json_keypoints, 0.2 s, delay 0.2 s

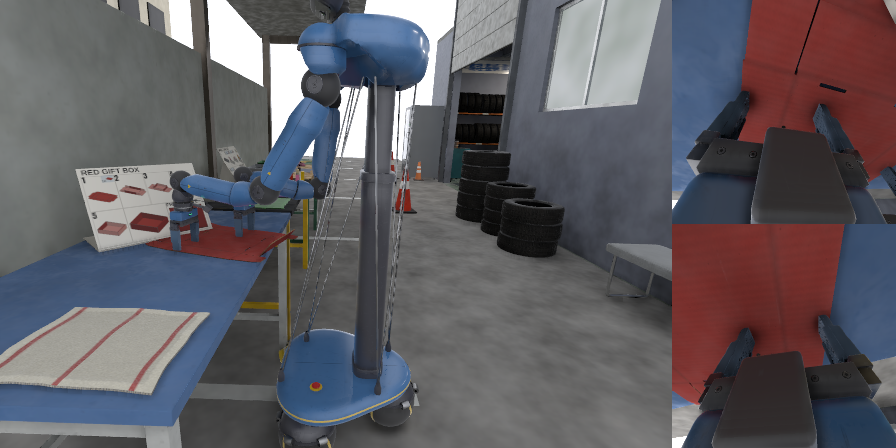R 399 -96 816, 0 1 -100, -21 -98 -1, 94. L 568 81 815, 1 -1 -100, -22 -98 0, 94. Base. Camera 9 1308 1232, 1 -97 -26, -100 -2 3
{"right": {"points": [399.0, -97.7, 936.0, 411.0, -40.7, 816.6, 387.0, -151.9, 815.4]}, "left": {"points": [566.4, 81.4, 935.4, 555.5, 25.1, 815.6, 579.9, 136.0, 815.1]}, "base": [0.0, 0.0, 0.000]}

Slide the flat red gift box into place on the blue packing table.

{"right": {"points": [412.1, -120.8, 931.7, 416.3, -64.0, 811.7, 408.9, -177.8, 811.7]}, "left": {"points": [550.4, 80.4, 930.2, 546.2, 23.9, 810.0, 553.7, 137.4, 810.3]}, "base": [0.1, 0.1, 0.000]}
